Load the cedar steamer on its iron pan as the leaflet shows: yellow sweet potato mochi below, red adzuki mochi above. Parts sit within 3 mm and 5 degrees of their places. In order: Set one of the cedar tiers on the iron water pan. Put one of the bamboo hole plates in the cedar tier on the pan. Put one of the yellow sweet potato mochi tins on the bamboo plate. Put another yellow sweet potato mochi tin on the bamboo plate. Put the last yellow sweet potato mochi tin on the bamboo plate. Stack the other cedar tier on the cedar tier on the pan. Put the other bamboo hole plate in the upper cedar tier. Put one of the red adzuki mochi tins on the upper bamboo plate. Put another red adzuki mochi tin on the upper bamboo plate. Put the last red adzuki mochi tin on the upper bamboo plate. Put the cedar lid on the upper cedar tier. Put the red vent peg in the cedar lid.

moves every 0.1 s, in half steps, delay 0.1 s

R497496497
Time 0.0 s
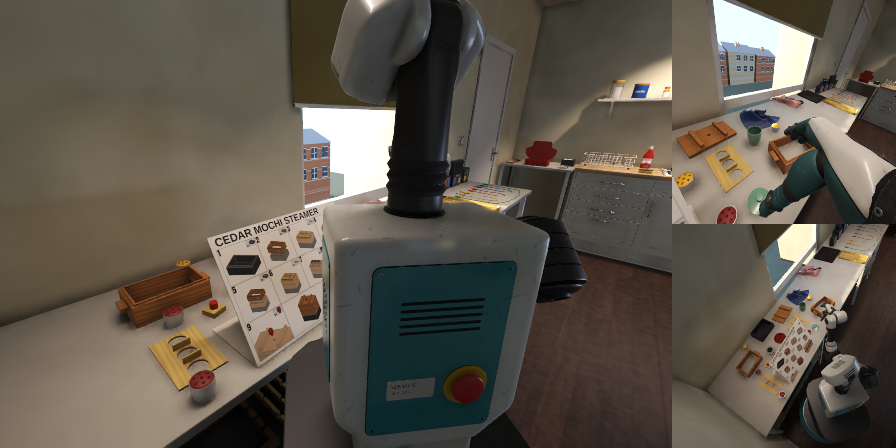C520 R545562480459585534530477593096t515488623i521606624m504606625r487607622l472604602e543595404

hold
Ri501500500r500489501l500498501
Ri502500500m501500500r500458494l502476507
Ri502500500m502500500r502437467l506446496
Rm502500500r503451448l507440468
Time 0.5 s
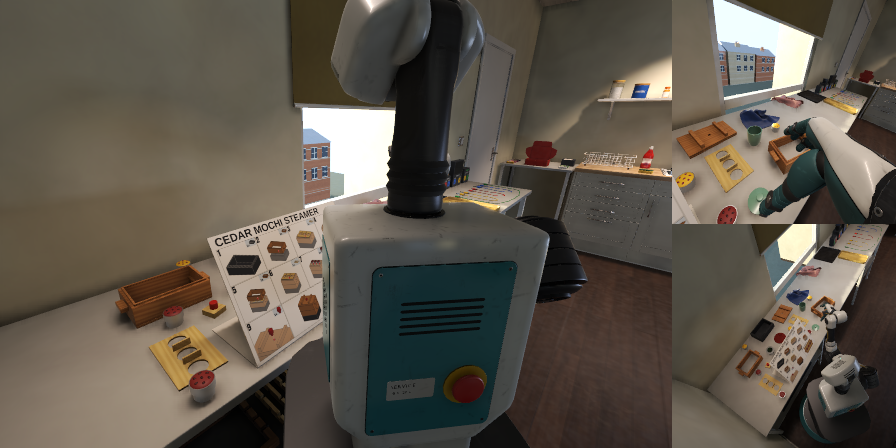C520 R544562479459585534530477593096t515488623i523605624m505606625r487575620l473588608e543595404

Rl505463455
Rl501490466
Rl500500486
Rr500500495l500501494
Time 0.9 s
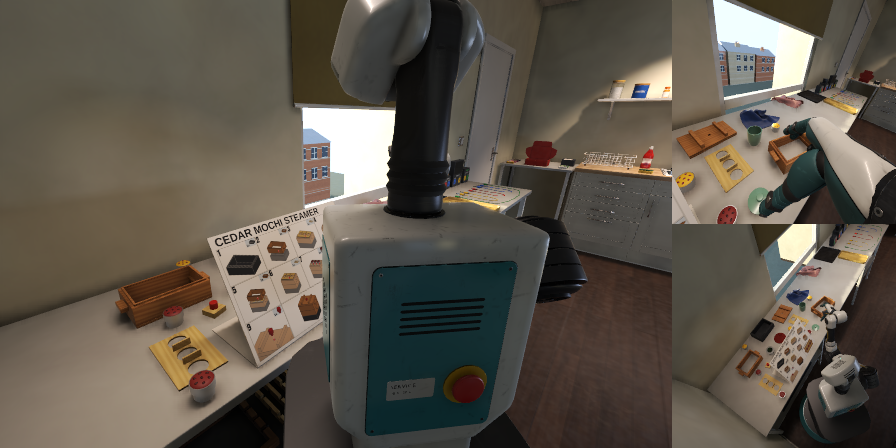C520 R544561479459585534530477593096t515488623i523606624m506606625r490540571l479538564e543595404

R501498498
R504498500501502498500
R516500504500504494500
R527502509499508491500
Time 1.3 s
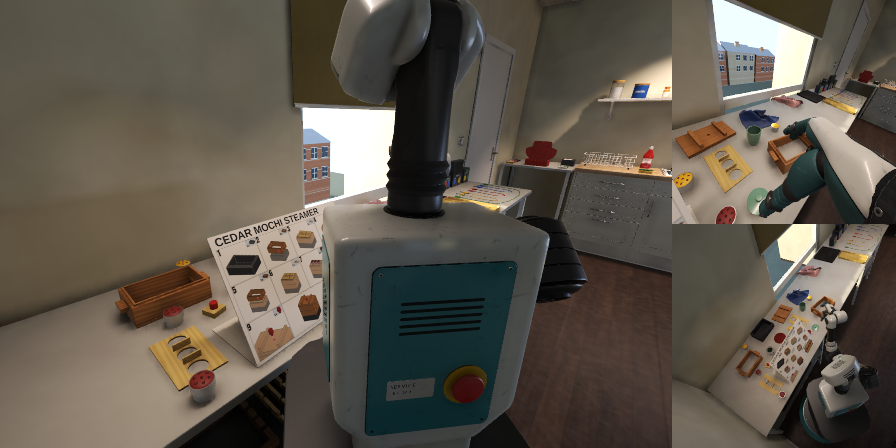C520 R545562480460585534531477592096t515488623i523606624m506606625r490540566l479539560e543595404

R540506513499510487500
R554506516498514484500
R567508517498518480500
R581508519497522475500
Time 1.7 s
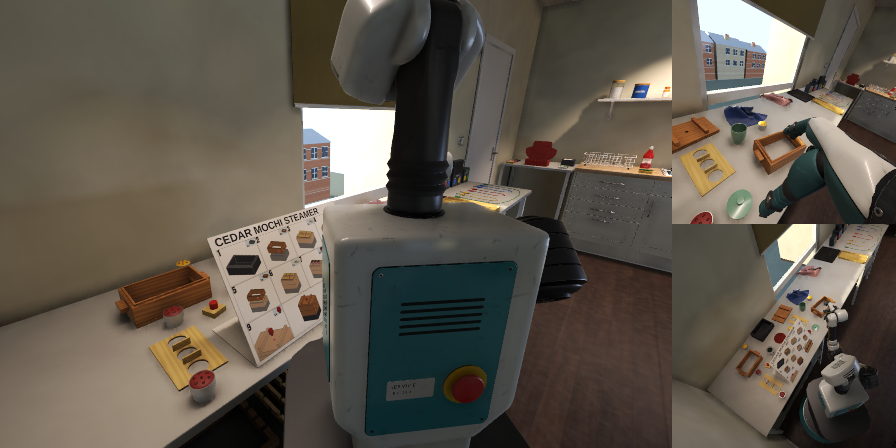C520 R554564483470588536535475590096t515488623i523606624m506606625r490540566l479539560e548596405

R594508518497524471500
R610504518497526466500
R624500515494528463500
R639496511494532458500
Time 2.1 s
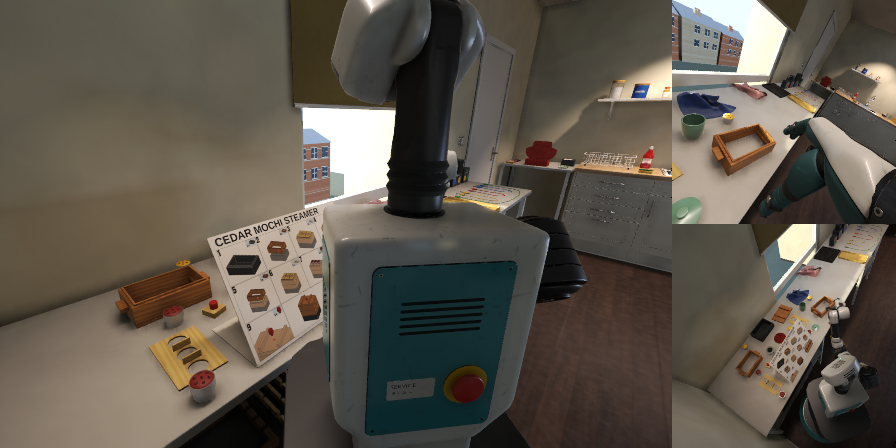C520 R574566487493593537544470585096t515488623i523606624m506606625r490540566l479539560e557595407

R651490503493534456500
R661482494490536450500
R670472483488538447500
R679462471485540444500
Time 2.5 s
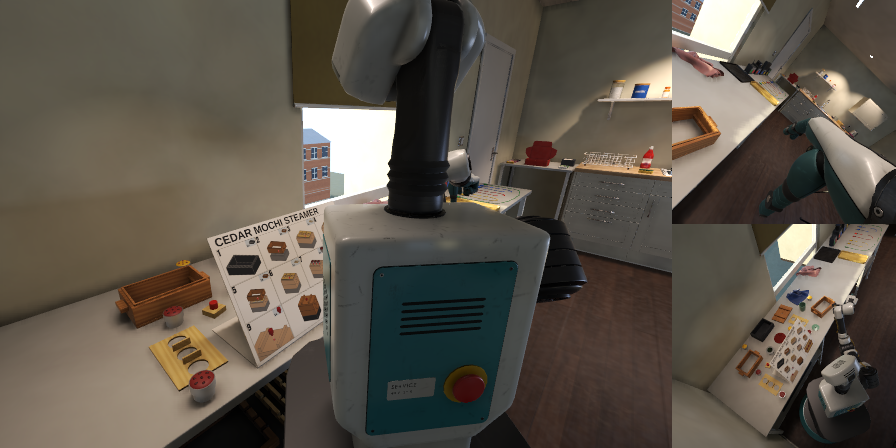C520 R605564487528592529551460576096t515488623i523606624m506606625r490540566l479539560e571593408

R683452458483542443500
R687440442478542439500
R684430430473542435500
R678418419466540427500
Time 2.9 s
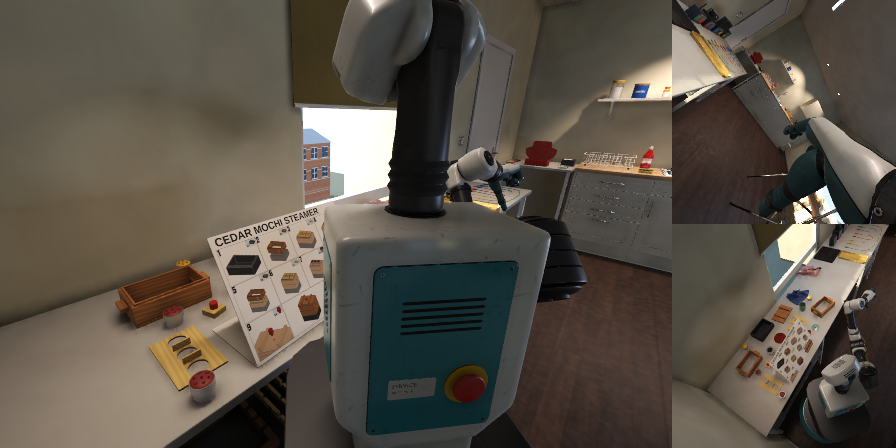C520 R641555478565576505554450568096t515488623i523606624m506606625r490540566l479539560e588589407

R664408410457538421500
R645394407447536415500
R620386412434534409500
R593376424417534402500
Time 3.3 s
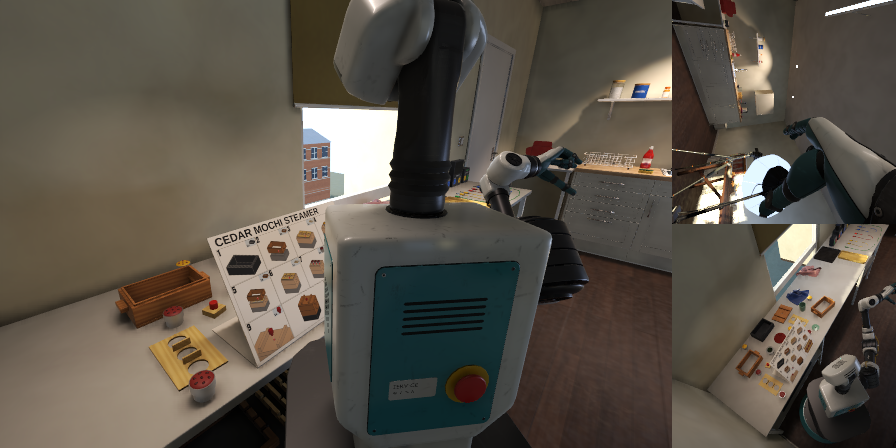C520 R673536461590531470543445572096t515488623i523606624m506606625r490540566l479539560e607585400

R557378448404532399500
R520382478393534394500
R485398509383536392500
R460424539379540390500
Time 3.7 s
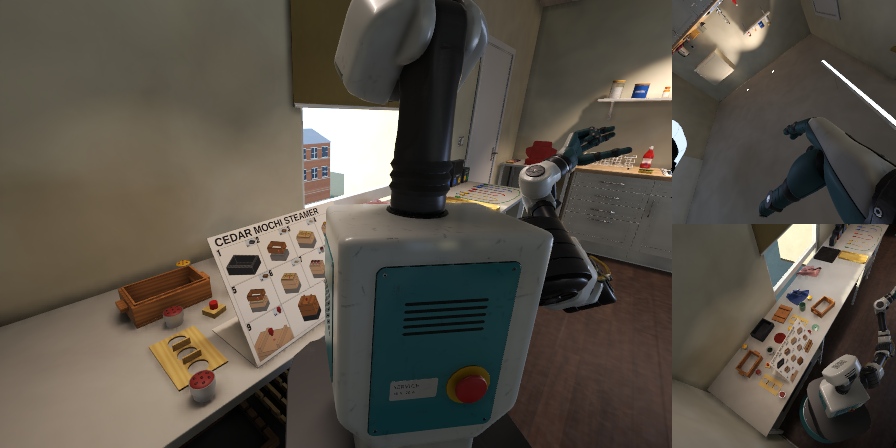C520 R682510452574447458532474591096t515488623i523606624m506606625r490540566l479539560e625581386

R443454563375544389500
R438492580376546387500
R439528587379546386500
R450562588383546386500
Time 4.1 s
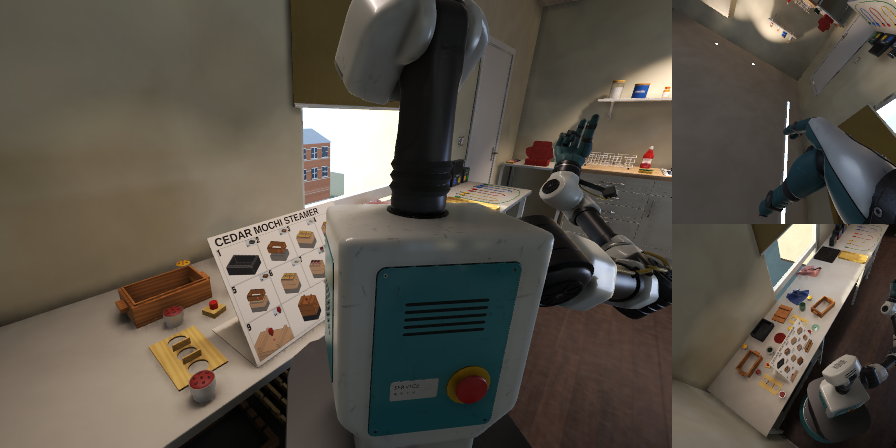C520 R670502467508401513556515581096t515488623i523606624m506606625r490540566l479539560e638571371

R466588581388546385500
R487606568391544387500
R510616550397542389500
R529614529402538393500
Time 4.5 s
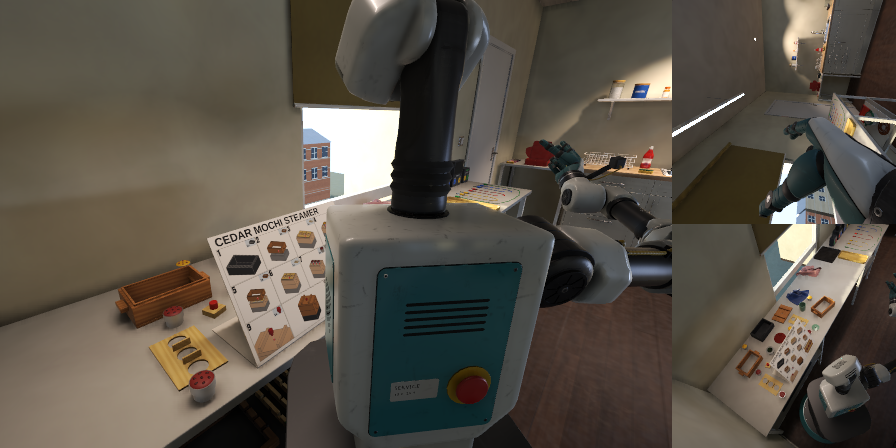C520 R664522484462450578587508548096t515488623i523606624m506606625r490540566l479539560e645556361

R546604510407536396500
R559590494414534401500
R569572481420532408500
R571554471425530414500
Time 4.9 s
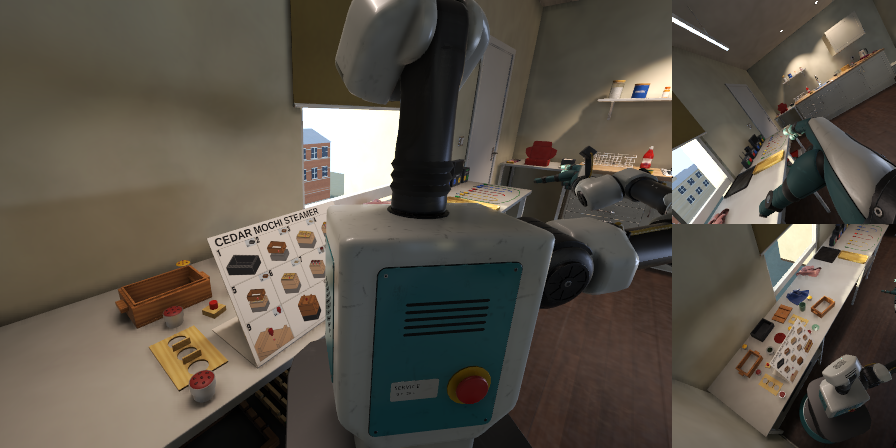C520 R674544487475526593590470532096t515488623i523606624m506606625r490540566l479539560e646540358

R573532466431528421500
R570516462437526428500
R566500463445524435500
R557488463451522440500
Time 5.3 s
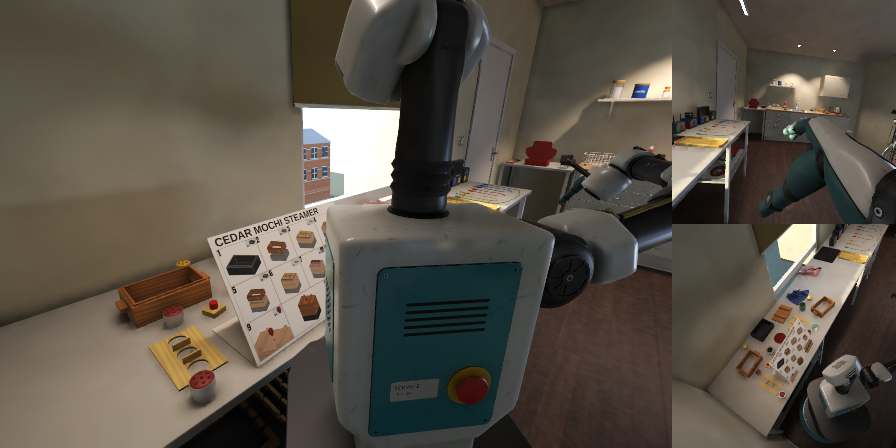C520 R690552481515567573573443537096t515488623i523606624m506606625r490540566l479539560e644526360

R549480466459520448500
R539474469465518455500
R531474474472514464500
R522476479477512471500
